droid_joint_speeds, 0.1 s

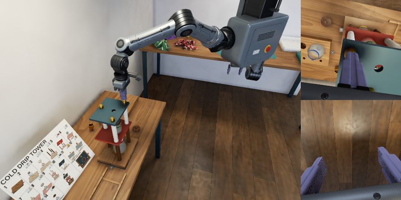R joints -6 -11 38 107 -38 -98 34, 329 -379 791, 0 0 -100, 58 82 0, 94. L joints 28 126 -77 76 -54 41 102, 57 817 1117, 0 0 -100, -71 71 0, 0. Torso joints 486. Base. Camera -756 1069 1763, 70 -35 -62, -46 -89 -1

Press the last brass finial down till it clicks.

[0.00, 0.00, 0.00, 0.00, 0.00, 0.00, 0.00, 0.00, 0.03, -0.03, -0.03, 0.01, 0.02, -0.04, 0.02, 1.00, 0.000, 0.000, 0.000, 0.00]
